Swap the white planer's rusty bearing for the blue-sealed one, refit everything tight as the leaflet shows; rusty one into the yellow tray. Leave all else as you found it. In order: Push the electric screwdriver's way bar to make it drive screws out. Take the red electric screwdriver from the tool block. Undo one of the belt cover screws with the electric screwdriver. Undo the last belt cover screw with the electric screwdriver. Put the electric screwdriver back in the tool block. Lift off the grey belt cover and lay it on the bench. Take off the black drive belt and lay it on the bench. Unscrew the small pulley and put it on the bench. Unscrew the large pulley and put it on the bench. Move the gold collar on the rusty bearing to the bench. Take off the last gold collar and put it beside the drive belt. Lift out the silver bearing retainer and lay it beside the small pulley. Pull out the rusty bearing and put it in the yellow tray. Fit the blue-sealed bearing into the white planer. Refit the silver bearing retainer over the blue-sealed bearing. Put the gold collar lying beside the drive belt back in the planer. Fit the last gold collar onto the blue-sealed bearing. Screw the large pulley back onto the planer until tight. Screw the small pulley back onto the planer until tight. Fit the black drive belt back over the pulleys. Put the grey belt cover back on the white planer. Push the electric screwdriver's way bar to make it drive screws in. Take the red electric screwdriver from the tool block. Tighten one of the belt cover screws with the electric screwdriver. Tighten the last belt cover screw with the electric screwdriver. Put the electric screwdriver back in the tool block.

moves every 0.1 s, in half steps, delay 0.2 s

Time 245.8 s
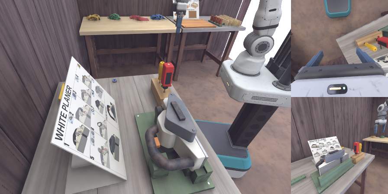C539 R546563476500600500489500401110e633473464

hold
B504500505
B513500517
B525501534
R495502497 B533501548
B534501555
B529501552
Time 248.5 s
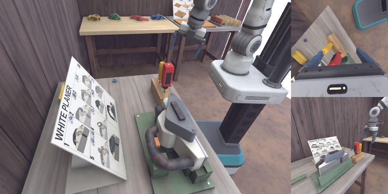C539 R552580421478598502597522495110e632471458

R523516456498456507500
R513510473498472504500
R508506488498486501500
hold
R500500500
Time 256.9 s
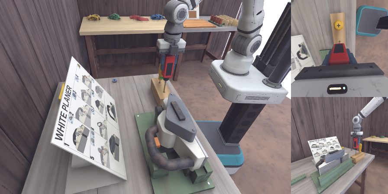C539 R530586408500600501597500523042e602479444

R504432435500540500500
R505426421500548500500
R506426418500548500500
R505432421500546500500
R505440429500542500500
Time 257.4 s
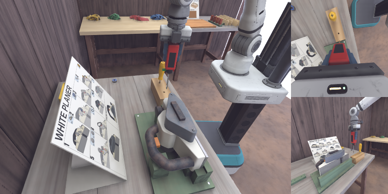C539 R531569394500600500600500492042e605479440

R504444435500538500500
R503442431500542500500
R504438422497546500500
R504448425497546500500
R504464441500540500500
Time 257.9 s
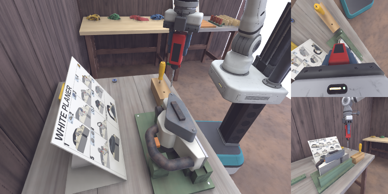C539 R532554376500600501590500456042e603481433

R502488466500526500500
R502504485500512500500
R500510497
R500504500500502500500
hold
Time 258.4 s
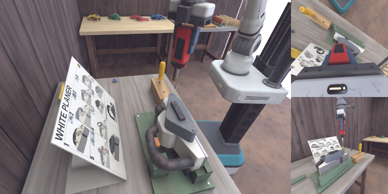C539 R532550366500600500577500436042e601484428

R501496502
hold
hold
hold
R494508505
R491518508
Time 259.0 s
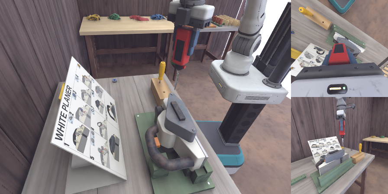C539 R532550366500600500576500435042e601484428

R491524508
R497520505
R500516503
R500514500
R500514500
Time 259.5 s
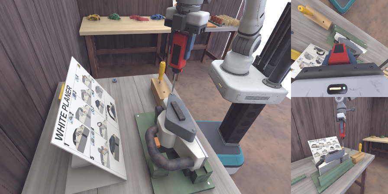C539 R531555367500600500576500435042e600484428

R500516500
R500518500
hold
hold
hold
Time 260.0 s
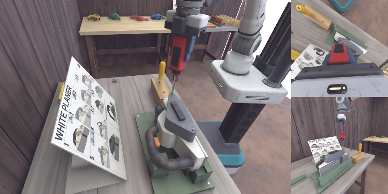C539 R531556367500600500576500435042e600484428

hold
hold
hold
hold
hold
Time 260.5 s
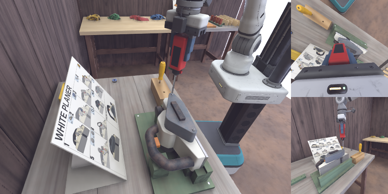C539 R531556367500600500576500435042e600484428

hold
hold
hold
hold
hold
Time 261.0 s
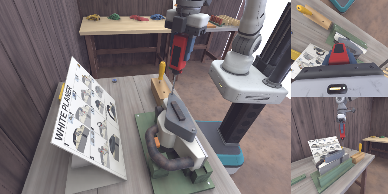C539 R531555367500600500576500435042e600484428

hold
hold
hold
hold
hold
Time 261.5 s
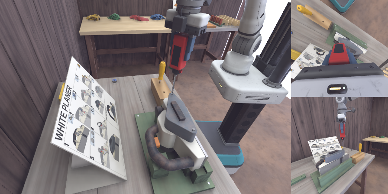C539 R531555367500600500576500435042e600484428

hold
hold
hold
hold
hold
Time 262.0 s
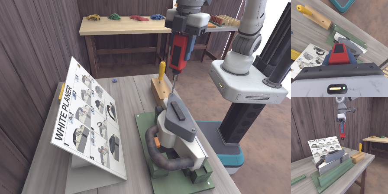C539 R531555367500600499576500435042e600484428

hold
hold
hold
hold
hold
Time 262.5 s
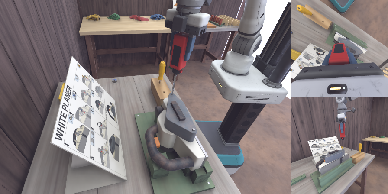C539 R531555367500600500576500435042e600484428

hold
R497504500
R499488498
R502476490
R509466476
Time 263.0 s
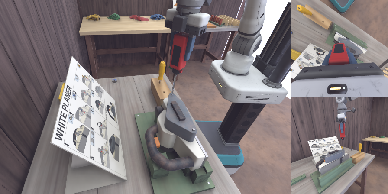C539 R531555367500600500576500435042e600484428

R516470449
R519478425
R526484408
R528484407
R524488415
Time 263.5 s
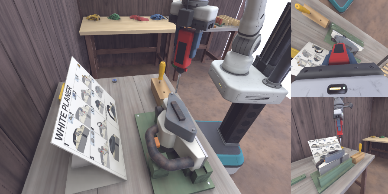C539 R534549356500600501576500435042e599488420

R519492425
R521494426
R522496422
R522502428
R515510441
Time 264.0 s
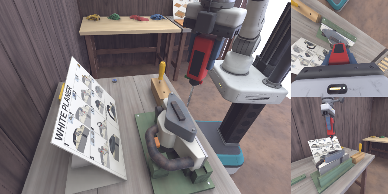C539 R540547333500600501576500435042e596498407

R509514468
R505516488
R502510499
hold
hold
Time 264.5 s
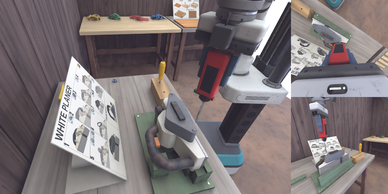C539 R543550325500600500576500435042e595504401

hold
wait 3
R499512498
R499526496
R500532497
R502526499
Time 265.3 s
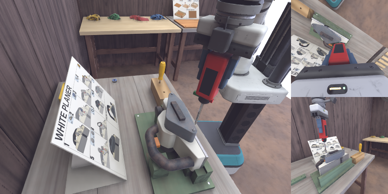C539 R542554324500600500576500435042e595504400

R501518502
R501516502
R500518500
hold
hold
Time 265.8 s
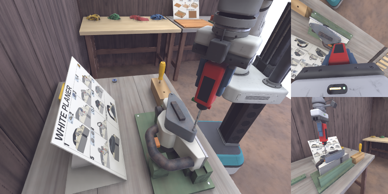C539 R543556325499600499576500435042e596503401

hold
hold
hold
hold
hold
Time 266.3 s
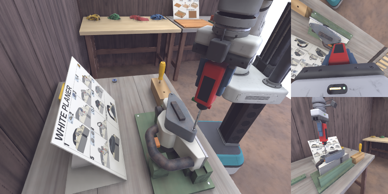C539 R543556325499600499576500435042e596503401

hold
hold
hold
hold
hold
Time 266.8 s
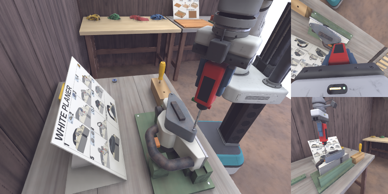C539 R543556325499600499576500435042e596503401

R499518498
hold
hold
hold
hold
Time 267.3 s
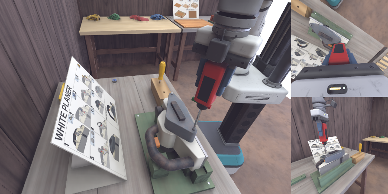C539 R543556325499600500576500435042e596503401

hold
hold
hold
hold
hold
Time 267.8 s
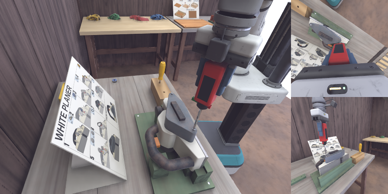C539 R543556325499600499576500435042e596503401

hold
hold
hold
hold
hold
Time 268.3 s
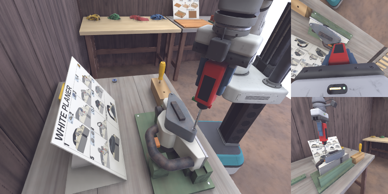C539 R543555325499600499576500435042e596503401

hold
hold
hold
hold
hold
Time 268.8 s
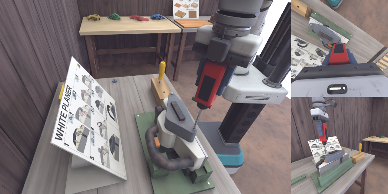C539 R543555325499600499576500435042e596503401

hold
hold
hold
hold
hold
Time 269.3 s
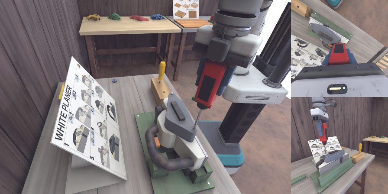C539 R543555325499600499576500435042e596503401

hold
R499500498
R497480503502496499500
R496458522502488499500
R494442553500478500500
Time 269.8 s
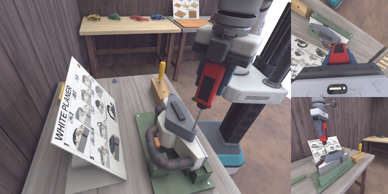C539 R542555324500600500577500436042e595504401

R490452586498470501500
R486472603500468500500
R488486601500472500500
R487492591500476500500
R488500587500476500500
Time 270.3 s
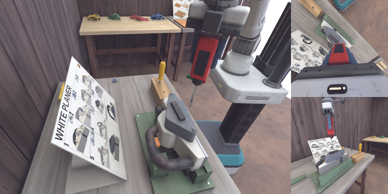C539 R539546344500600500589500455042e599491415

R487506591501476502500
R488514601501474502500
R486524608500470500500
R485534611500468500500
R483540608500470500500
